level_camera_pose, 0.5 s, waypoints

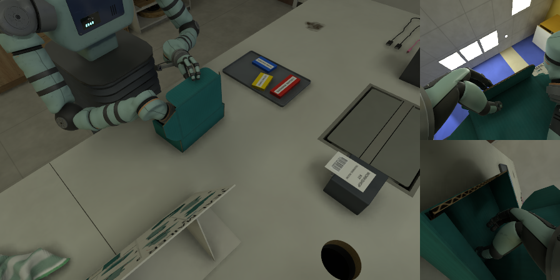R -95 704 589, 27 94 -22, 67 -2 75, 46, tips 12 10 104, 18 69 105, 4 68 105. L -68 529 643, 34 39 -86, -32 90 29, 29, tips 13 -20 104, 18 -61 105, 3 -62 104. Base. Camera 1470, -2 79 61, 100 3 0
R476676397527594478567498575046t500500500i500500500m500500500 L483632411534539414468590529029t500500500i500500500m500500500 B500500500

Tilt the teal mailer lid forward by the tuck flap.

R476678397525594477566501575048i503501501 L483626412528553420458581540038t500506501i500498500m500498501
